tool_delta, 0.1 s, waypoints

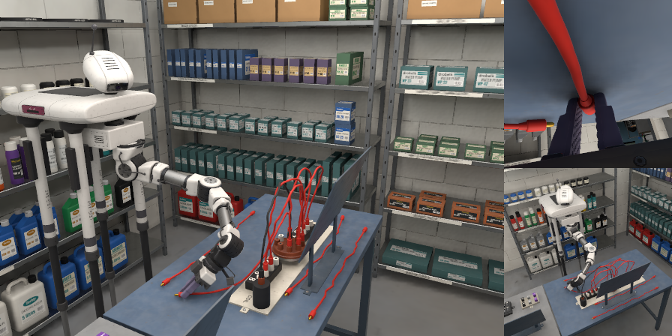R -230 819 1181, -70 70 -14, 20 0 -98, 15. Base. Camera 835, 0 31 95, 100 1 0

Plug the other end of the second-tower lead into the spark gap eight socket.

R476499477500501500485 B500500500
